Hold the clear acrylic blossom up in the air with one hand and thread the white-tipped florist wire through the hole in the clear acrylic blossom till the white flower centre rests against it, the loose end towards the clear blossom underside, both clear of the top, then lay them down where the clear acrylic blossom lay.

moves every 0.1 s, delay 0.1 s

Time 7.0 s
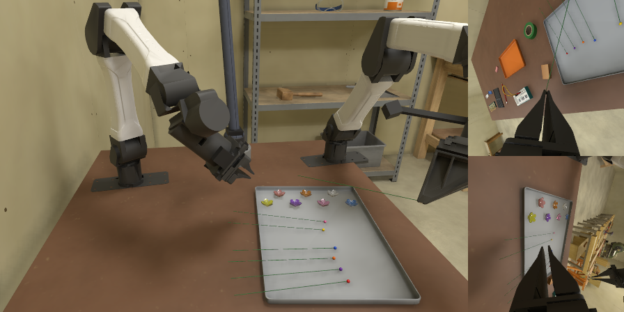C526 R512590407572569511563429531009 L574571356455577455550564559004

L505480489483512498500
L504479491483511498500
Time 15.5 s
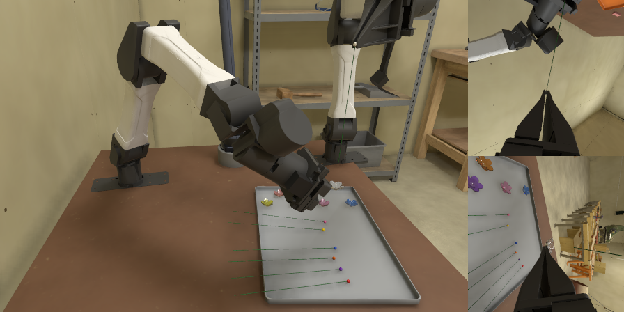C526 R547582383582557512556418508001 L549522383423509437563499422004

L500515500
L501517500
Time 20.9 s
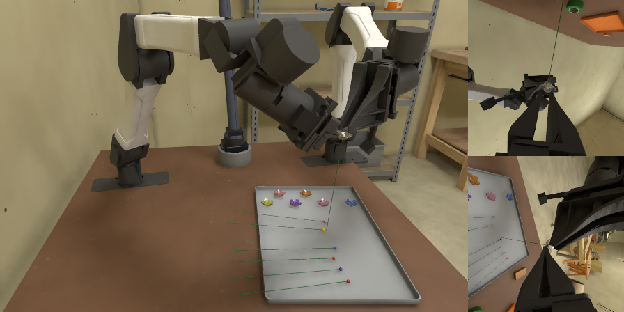C526 R547557384582557511556418509001 L549555383423507437563498422015

L507496506
L517490509500498500500
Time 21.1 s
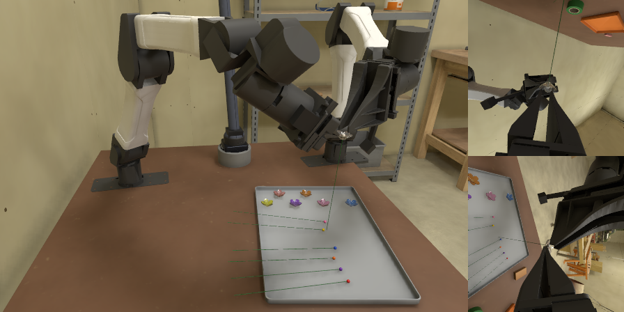C526 R547557384582557511556418509001 L550554384422507437563498422015

L528486509500495500500
L540481506499491500500
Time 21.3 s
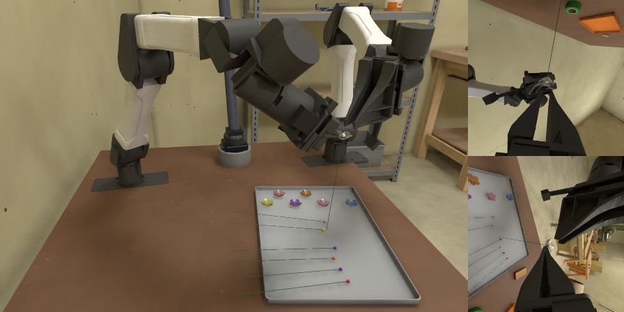C526 R547557384582557511556418509001 L555552386424508435565499424015

L548479501499487500500
L553478498499485500500
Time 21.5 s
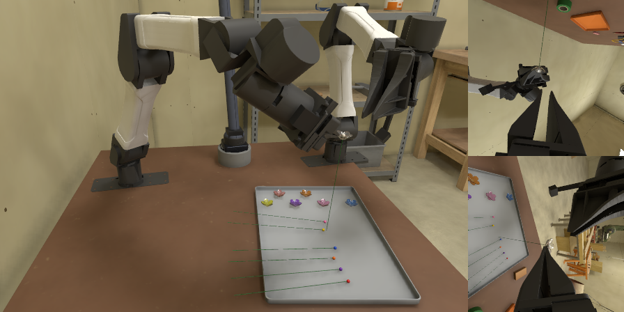C526 R547557384582557511556418509001 L562550386429507430570498428015

L551479497500486500500
L541484498500488500500
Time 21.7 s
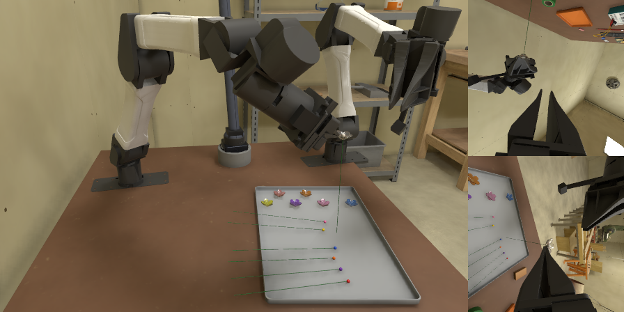C526 R547557384582557511556418509001 L576545385439508421579498438015

L527489499500492500500
L514495499500496500500
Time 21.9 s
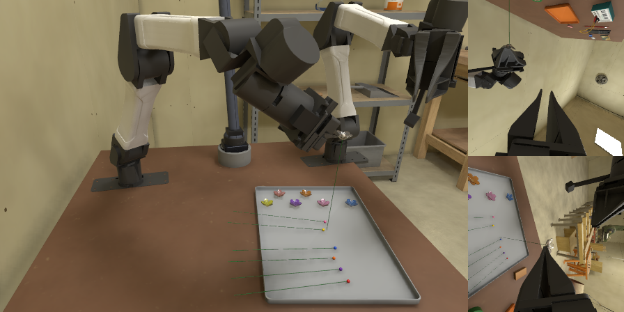C526 R547557384582557511556418509001 L581543384444508418582498444015

hold
L502498500
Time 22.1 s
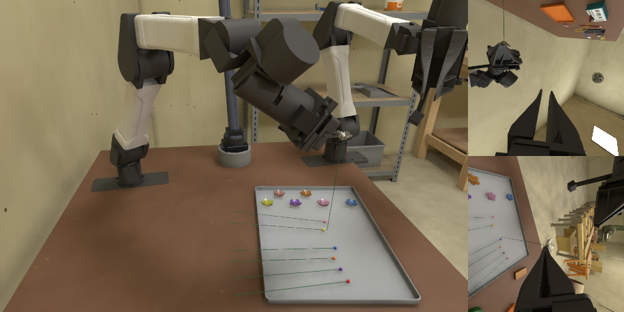C526 R547557384582557511556418509001 L583542384445508417583498444015

hold
hold
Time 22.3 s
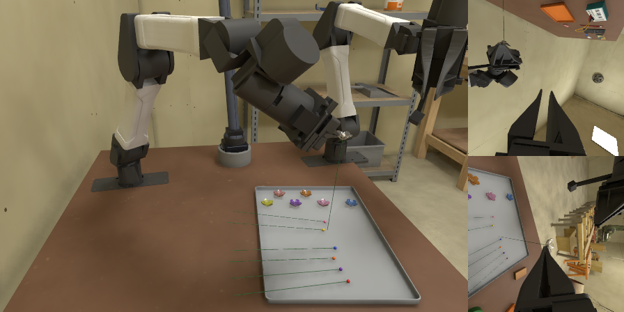C526 R547557384582557511556418509001 L583542384445507417583498444015

R501501497500500500500
R502500494501501499500
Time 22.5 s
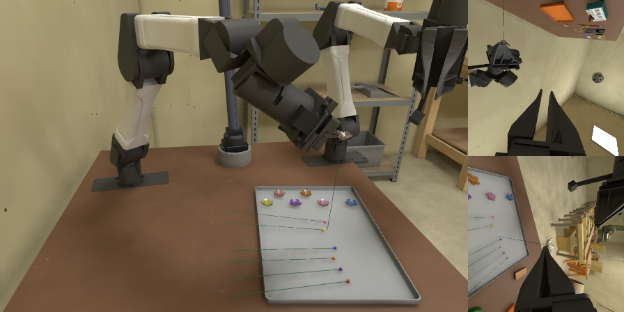C526 R547557383582557511556418509001 L583542384445507417583498444015

R505501493
R507502490501500498500
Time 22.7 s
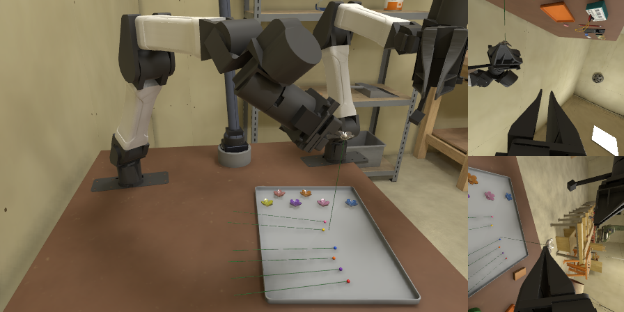C526 R548557382582556511556417508001 L583542384445507417583498444015

R510504486501500498500
R512506484501501498500
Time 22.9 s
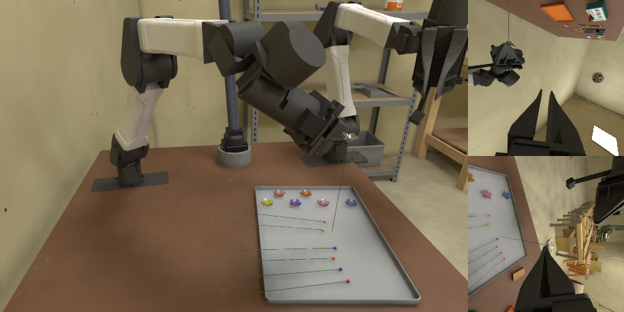C526 R549558380583555512554416507001 L583542384445507417583498444015

R513509484501501498500
R513512486
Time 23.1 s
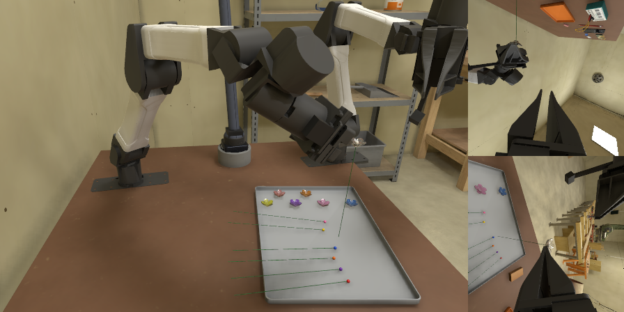C526 R552560377583554511554416507001 L583542384445507417583498444015

R513515491500499499500
R512515496
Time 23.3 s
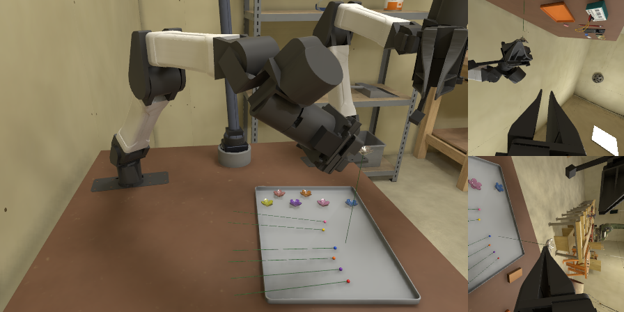C526 R555562375584554512553416507001 L583542384445507417583498444015

R507513502498498499500
R505511509495496500500
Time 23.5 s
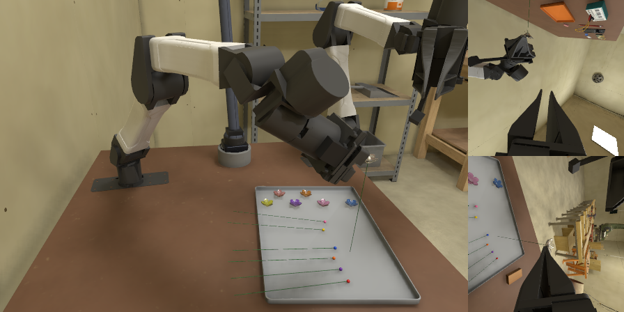C526 R556565374584553511552415508001 L583542384445507417583498444015

R503511514493494501500
R503509518490493502500
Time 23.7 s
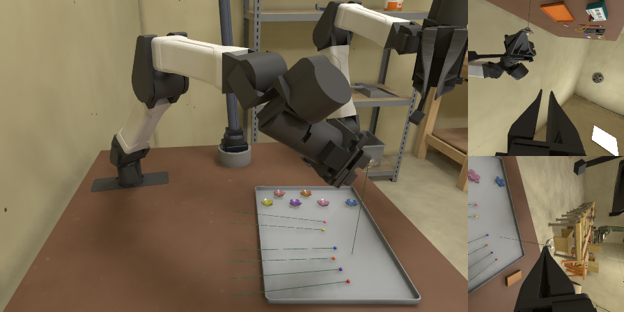C526 R556567376583554512553416512001 L583542384445507417583498444015

R503505522487492502500
R503501525485491502500
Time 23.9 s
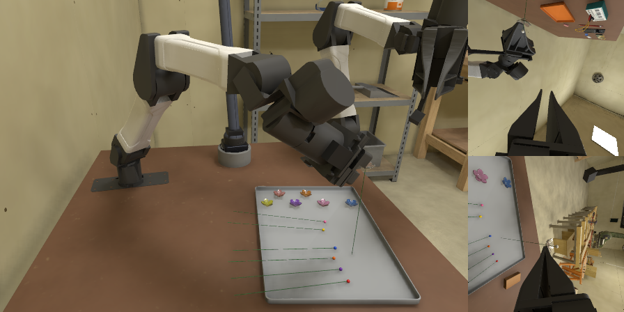C526 R557570381581557512554419523001 L583542384445507417583498444015

R502500526484490503500
R502501525484490504500
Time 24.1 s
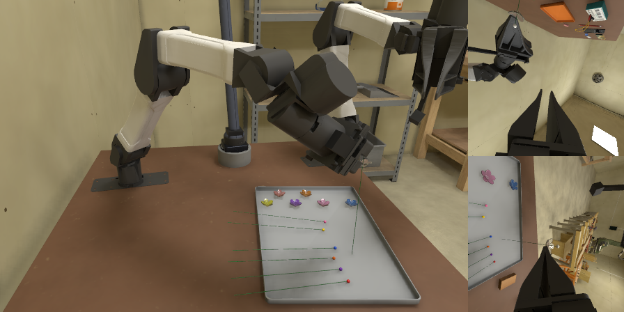C526 R558570385580559512553422532001 L583542384445507417583498444015

R502503525484490505500
R502506525484490505500
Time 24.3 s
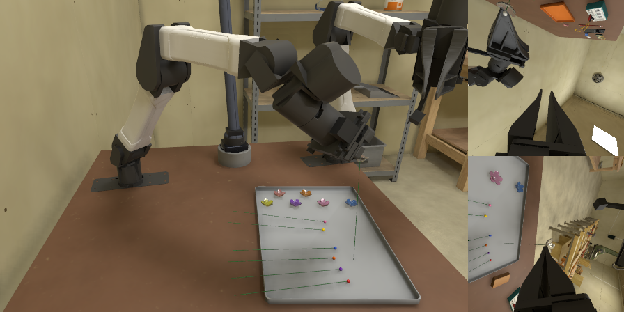C526 R558571391576564510553429547001 L583542384445507417583498444015

R502508526484490506500
R502509525484491507500
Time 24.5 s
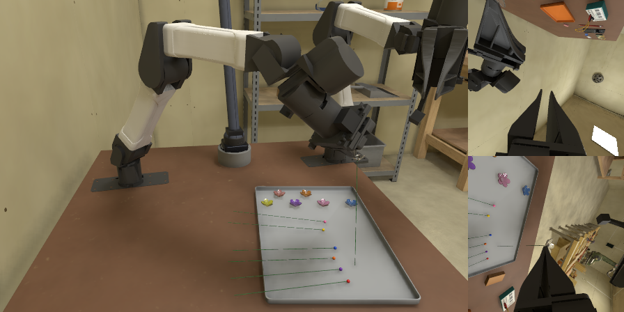C526 R559573396573568508552437558001 L583542384445507417583498444015

R501510524484491507500
R501512523484492507500
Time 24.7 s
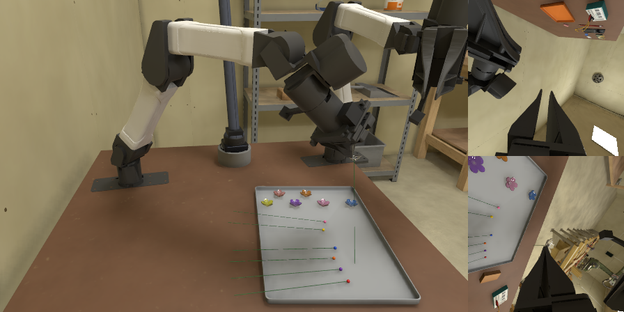C526 R560575400569572505551447568001 L583542384445507417583498444015

R501516523485492508500
R502518523485492509500
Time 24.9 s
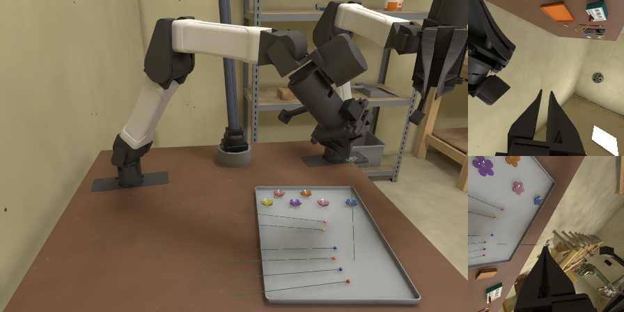C526 R560579405565576501550457575001 L583542384445507417583498444015

R502518523485492510500
R503519522484493510500
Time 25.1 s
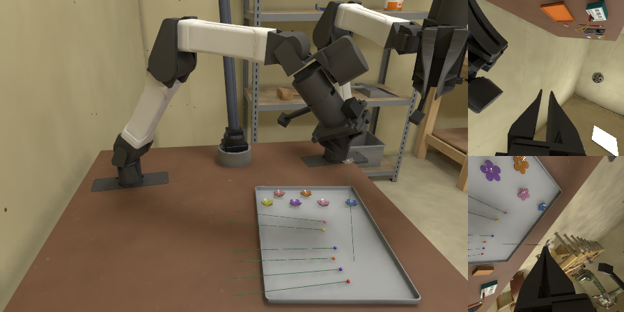C526 R560582409560580496548468582001 L583542384445507417583498444015

R503521521484493510500
R502523519485493510500
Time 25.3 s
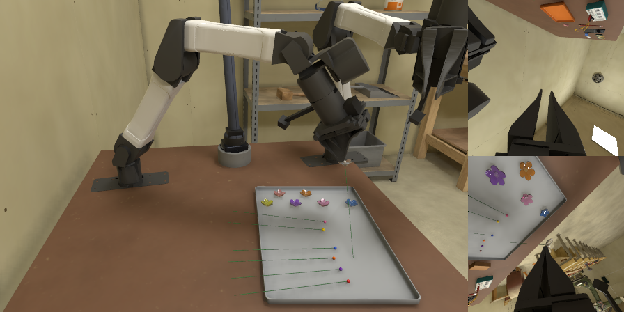C526 R561585414555583489546481587001 L583542384445507417583498444015

R501525518485494511500
R501526517485495512500
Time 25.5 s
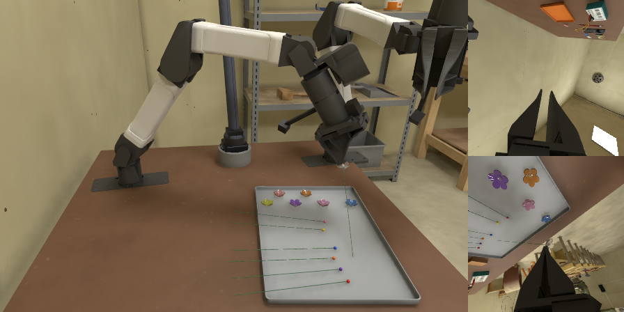C526 R562590417550585483543493590001 L583542384445507417583498444015

R501525515485495512500
R501523513486496511500
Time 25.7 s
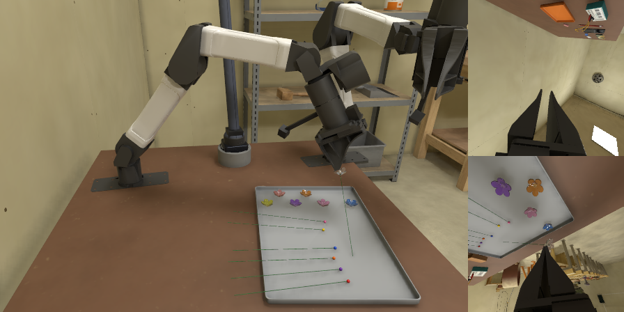C526 R562594419545587477541503591001 L583542384445507417583498444015

R501521511488497510500
R502518509489498508500
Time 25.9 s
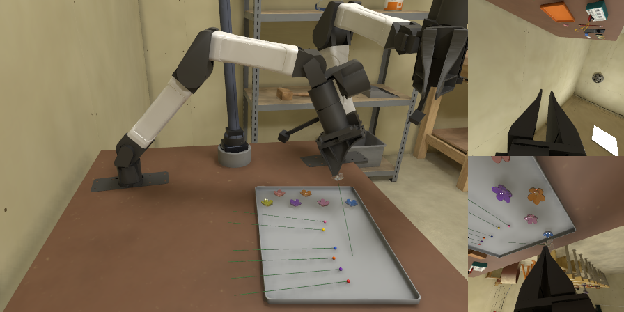C526 R562599422537587469537517591001 L583542384445507417583498444015

R502515507491498507500
R501512506493498506500
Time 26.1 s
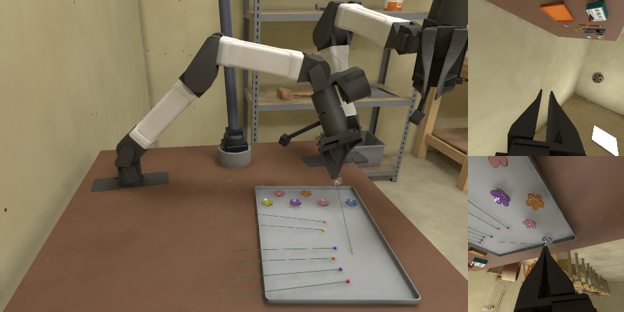C526 R562602424534587463535524590001 L583542384445507417583498444015

R501509504495499504500
R501507502
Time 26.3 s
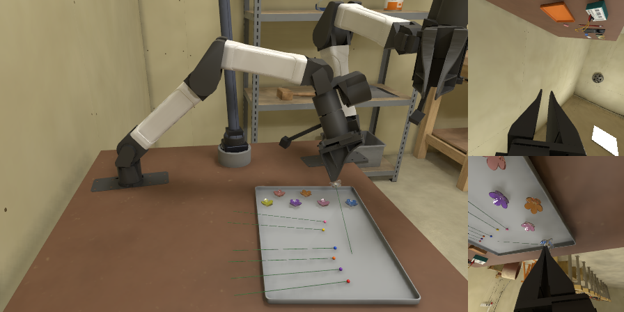C526 R562603424532586461534529590001 L583542384445507417583498444015

R501504501
hold
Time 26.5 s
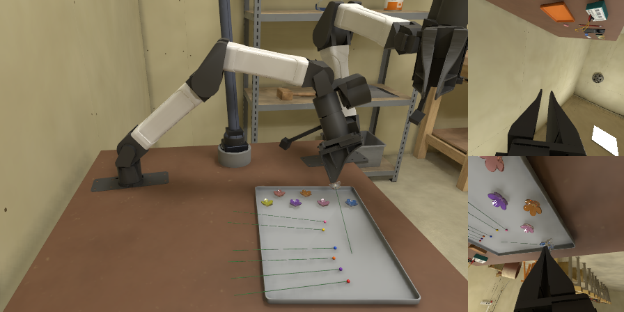C526 R562604425531586460533529590001 L583542384445507417583498444015

hold
R501502502502500500500
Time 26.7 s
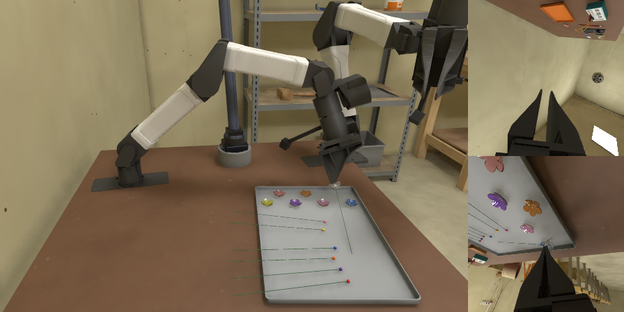C526 R562604425531586460533529590001 L583542384445507417583498444015

R502504503504500499500
R502506506507500498500
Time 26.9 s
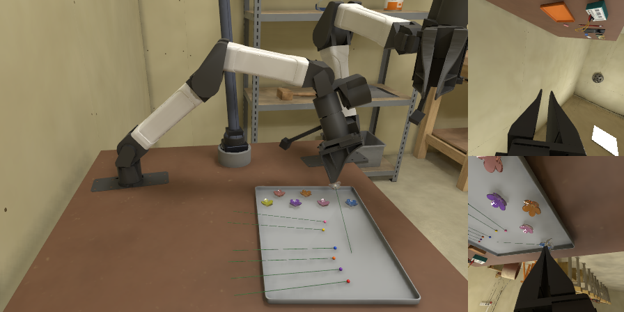C526 R563604425532587462534527590001 L583542384445507417583498444015

R501508506509501498500
R499508503509501499500
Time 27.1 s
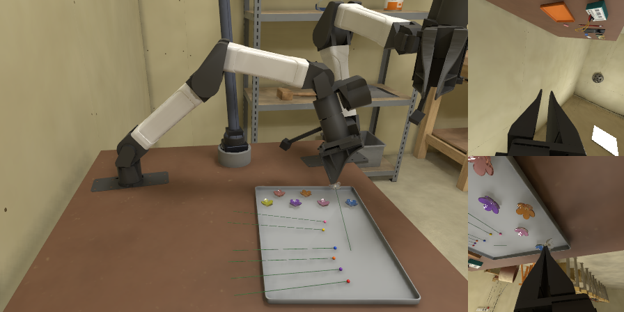C526 R563607427532589468534521592001 L583542384445507417583498444015

R500506501506501498500
R501504501503500498500
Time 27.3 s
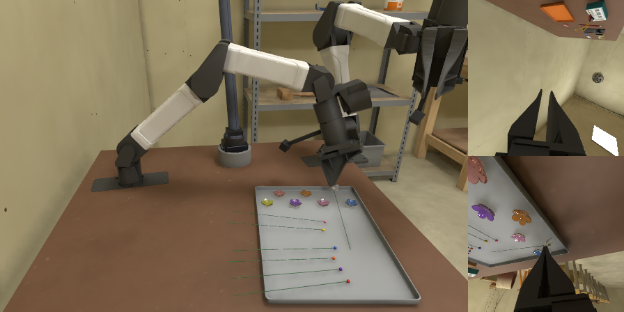C526 R563609427533590472535516592001 L583542384445507417583498444015

R501501501502500499500
R501500499
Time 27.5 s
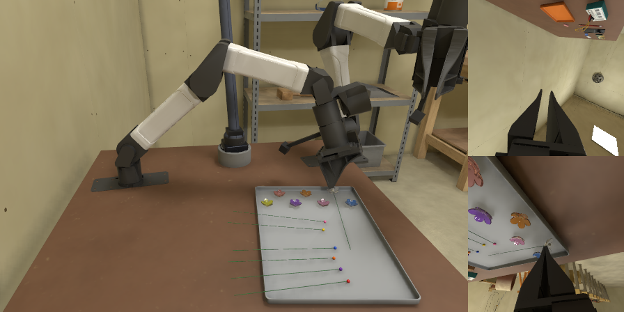C526 R563609427533590473535515593001 L583542384445507417583498444015

hold
hold
R501500503
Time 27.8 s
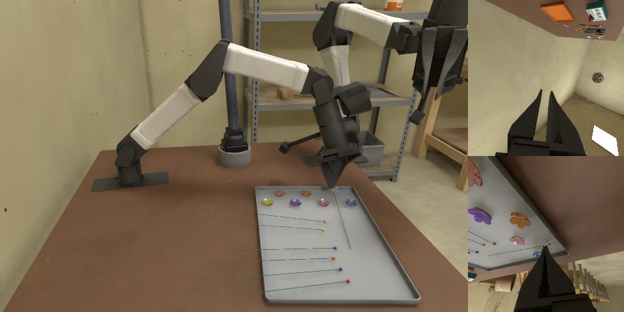C526 R563609427533590473535515593001 L583542384445507417583498444015

R501502505500500500500
R500503504
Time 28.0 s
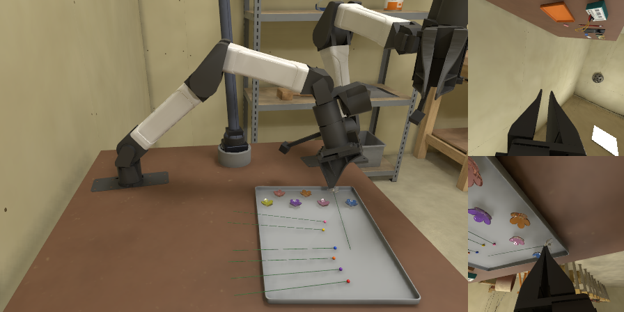C526 R563609428533590473534515593001 L583542384445507417583498444015

R500504505500499501500
hold
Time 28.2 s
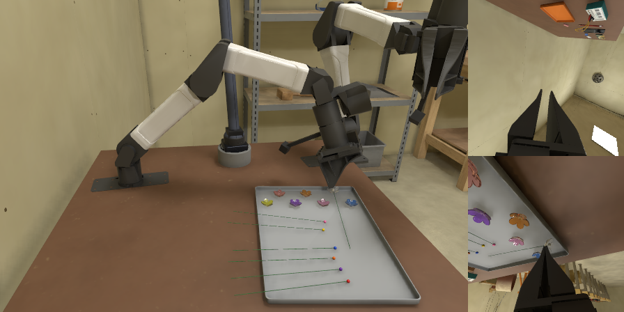C526 R563609428533590473535515593001 L583542384445507417583498444015

hold
hold
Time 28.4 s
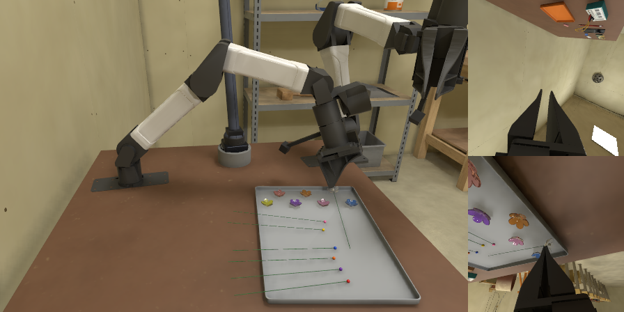C526 R563609428533590473534515593001 L583542384445507417583498444015

R499504503500500501524
hold
hold
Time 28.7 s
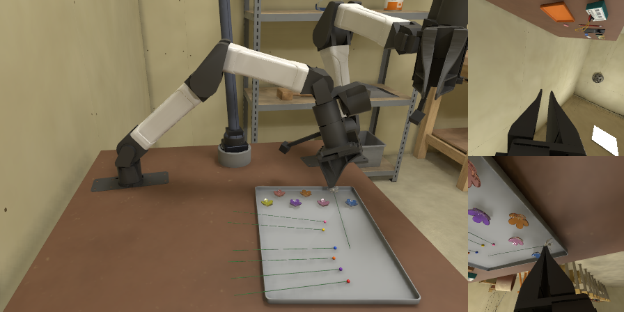C526 R563609428533590473535515593014 L583542384445507417583498444015

hold
R499504503
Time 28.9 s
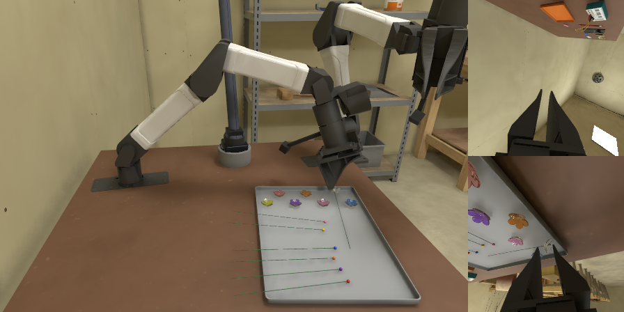C526 R563609428533590473535515593025 L583542384445507417583498444015

hold
hold
